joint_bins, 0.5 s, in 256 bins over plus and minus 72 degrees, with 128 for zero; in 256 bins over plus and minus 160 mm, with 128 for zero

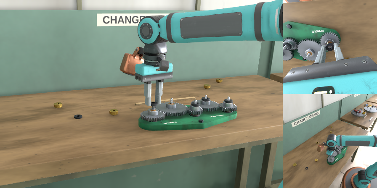R joints -20 -17 115 0 82 20, 455 140 84, 0 0 -100, 0 100 0, 27. Base. Camera -344 660 408, 82 -49 -30, -51 -86 2

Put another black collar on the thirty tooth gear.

128 128 130 128 126 128 39 128 128 128
